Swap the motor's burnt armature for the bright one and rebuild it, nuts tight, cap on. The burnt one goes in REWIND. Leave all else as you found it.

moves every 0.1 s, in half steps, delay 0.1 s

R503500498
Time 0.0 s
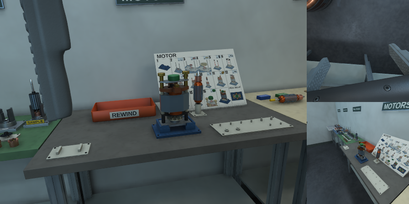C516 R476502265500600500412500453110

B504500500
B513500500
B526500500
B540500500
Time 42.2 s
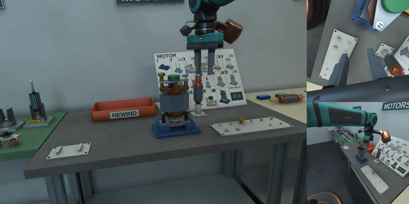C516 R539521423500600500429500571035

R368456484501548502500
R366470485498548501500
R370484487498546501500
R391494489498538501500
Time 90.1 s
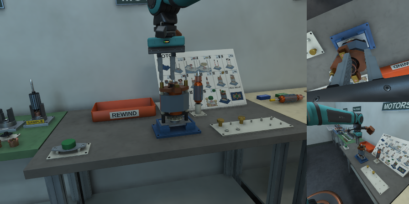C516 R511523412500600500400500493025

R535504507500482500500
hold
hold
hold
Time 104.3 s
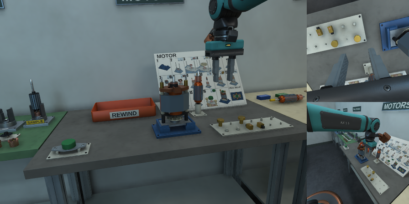C516 R554527419500600500401500483039

R367444507
R364458509
R365484508
R371506509
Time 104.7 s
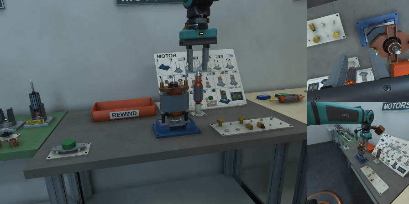C516 R533518421500600500401500483039

R396524506
R428530503
R461522501
hold
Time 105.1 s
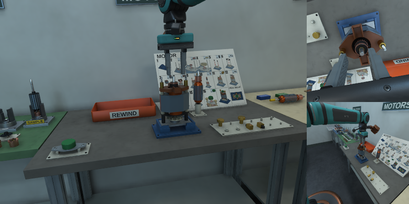C516 R517522422500600500401500483039

hold
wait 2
R502506499
R502516499
R502532499
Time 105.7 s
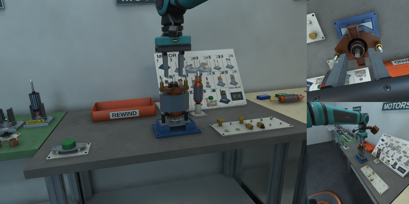C516 R515523422500600500401500483039

R500540497
R500540497
R500530497
hold
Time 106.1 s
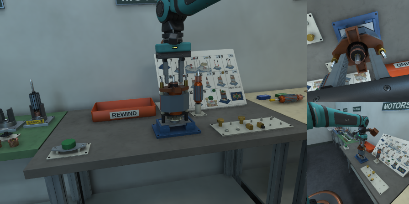C516 R515529422500600500401500483039

hold
R502500499
R502498499500500500461
hold
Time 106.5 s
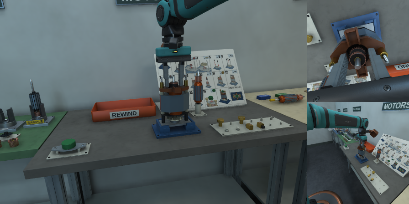C516 R515531422500600500401500483039

hold
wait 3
R500482497
R500464497
R500430497
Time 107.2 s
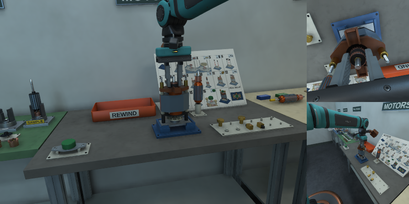C516 R515531422500600500401500483028

R502402499500496500500
R502380499500486500500
R502374499500472500500
R502374499501462502500
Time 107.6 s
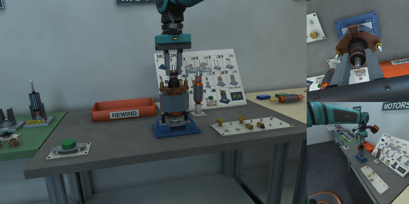C516 R515519422500600499402500481028

R500374497501456502500
R499376498503456500500
R498382501503458500500
R484400512505460504500
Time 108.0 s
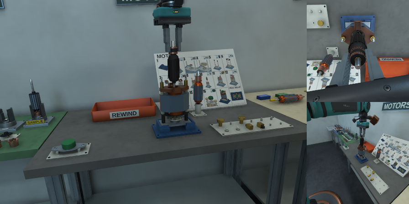C516 R515502422500600500407500462028

R469422525506464505500
R441454545510462507500
R423480560511460509500
R410504567511456509500
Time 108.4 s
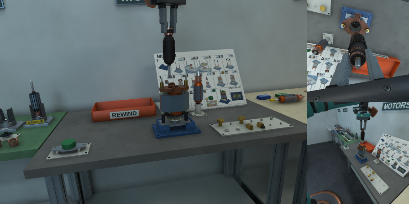C516 R511486425498600503420500441028

R407520569510454510500
R407534569511454512500
R409540568509454513500
R410546567508454514500
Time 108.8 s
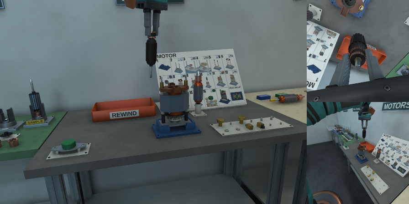C516 R496489437491599508437500422028

R411550564508454514500
R412554563508454514500
R414556562506454515500
R416558561506454515500
